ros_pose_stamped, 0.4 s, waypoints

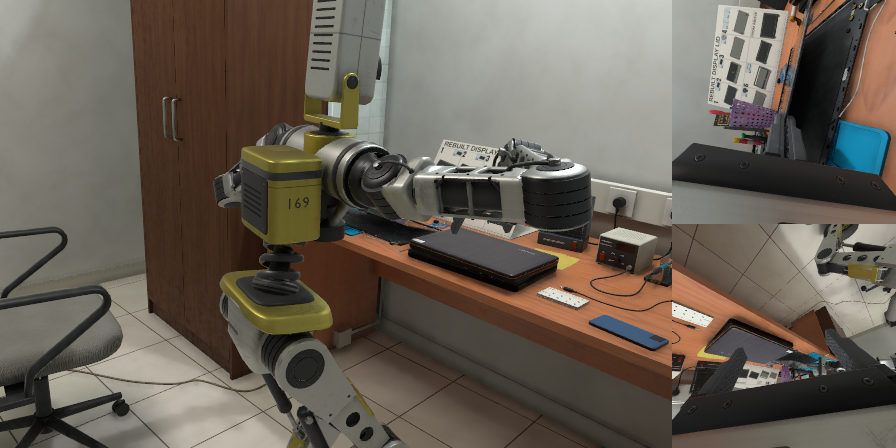R 327 -166 977, 17 55 -82, -96 30 0, 110. L 466 515 821, 96 -8 -28, -28 -4 -96, 3. Base. Camera -523 -1016 1320, 48 83 -29, 87 -49 4
right_pose: {position: {x: 0.3271, y: -0.1662, z: 0.9767}, orientation: {x: -0.566, y: 0.768, z: 0.178, w: 0.240}}
right_gripper: {position: 0.1100}
left_pose: {position: {x: 0.4655, y: 0.5149, z: 0.8206}, orientation: {x: -0.560, y: 0.570, z: -0.455, w: 0.392}}
left_gripper: {position: 0.0027}
base: {forward: 0.0000, left: 0.0000, turn_left: 0.000}

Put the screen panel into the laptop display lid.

right_pose: {position: {x: 0.3269, y: -0.1663, z: 0.9767}, orientation: {x: -0.567, y: 0.768, z: 0.178, w: 0.240}}
left_pose: {position: {x: 0.4670, y: 0.5160, z: 0.8202}, orientation: {x: -0.582, y: 0.581, z: -0.438, w: 0.363}}
left_gripper: {position: 0.0389}
